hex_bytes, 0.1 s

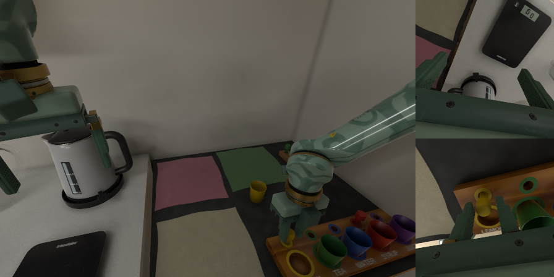R 206 422 259, 2 100 -9, 97 0 23, 34. L -226 180 211, 0 100 0, -88 0 -47, 110. Base. Head -28 30. Camera 1363, 0 50 87, 100 0 0

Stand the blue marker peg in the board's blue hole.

815822746800800800AAC800800800800800800000800800800800800
